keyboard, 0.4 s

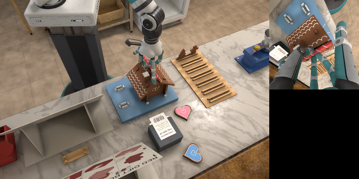R 58 718 618, 0 100 0, 90 0 44, 8, tips 0 -13 147, 95 -30 143, 7 9 146, -7 9 146, -100 -32 140. Base. Camera 927, -1 83 55, 100 2 0

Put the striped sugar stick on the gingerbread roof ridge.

> d1 f7 i1 j1 x8 thumb 0 1 0 middle 1 0 1
